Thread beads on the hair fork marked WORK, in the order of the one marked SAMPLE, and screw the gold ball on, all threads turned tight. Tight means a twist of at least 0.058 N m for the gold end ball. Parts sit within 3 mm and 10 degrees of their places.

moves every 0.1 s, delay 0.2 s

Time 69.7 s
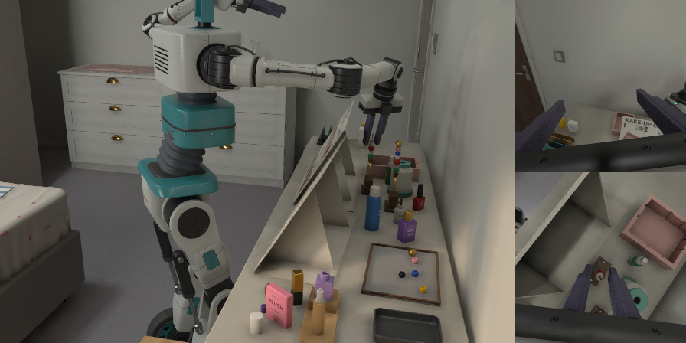C519 R598620663493595530597500524029e558555582 L528520747596529502506486401128e405537776

R500477498
R497473486500502500500
R494476471501505500500
R493488458501507500500
R492499451501507501500
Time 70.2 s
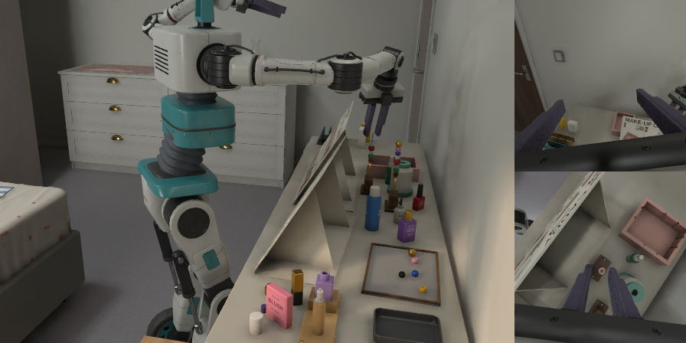C519 R597611658494595531598499522029e558551579 L528520747596529502506486401128e405537776

R491505448502507501500
R491506448502508500500
R491506448501508501500
R493506448501508501500
R494508448502509500500
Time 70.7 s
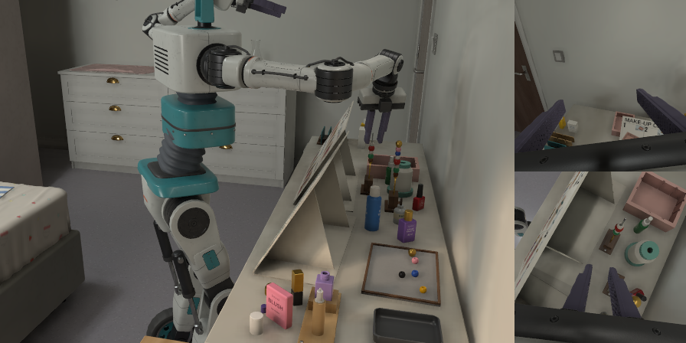C519 R592611631499594534600498507029e547551552 L528520747596529502506486401128e405537776

R495510448502509500500
R497511448501508501500
R499512449501508501503
R501514449501508500500
R502515449501508500500
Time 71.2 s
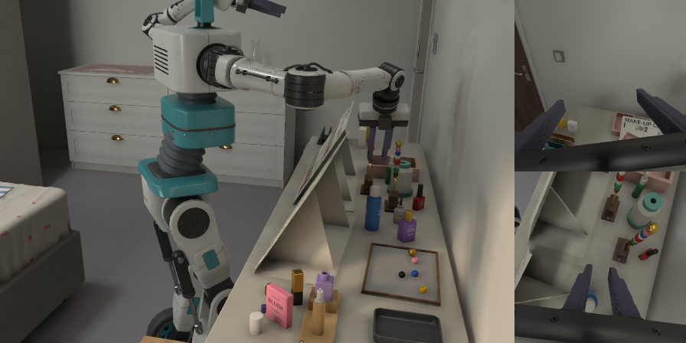C519 R589616599505593537599499489029e525552530 L528520747596529502506486401128e405537776

R502516449501508500500
R503517449501507500500
R505518450502507500500
R506519450502508500500e489500495
R506520450501508499500e493502496
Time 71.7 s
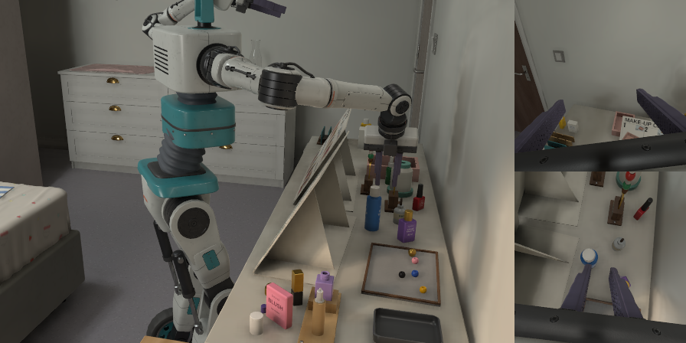C519 R590624573511592539597499476032e514550524 L528520747596529502506486401128e405537776

R507520451501507499500e497502498
R508519451501508500500
R508520451501508500500
R507521451501508499500
R507521452501508499500
